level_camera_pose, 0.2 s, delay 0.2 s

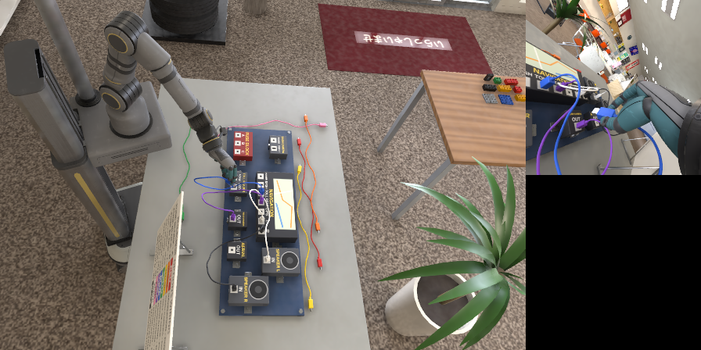R -1 1004 578, 12 90 -43, 64 -40 -65, 6, tips 14 26 104, 14 51 105, 6 38 52. Base. Camera 1184, 9 85 52, 99 -11 0
R500751395512590457564460435006t500500500i500500500m500500500 B500500500

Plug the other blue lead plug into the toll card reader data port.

R502759403502585448593479469000t501511497i502489496
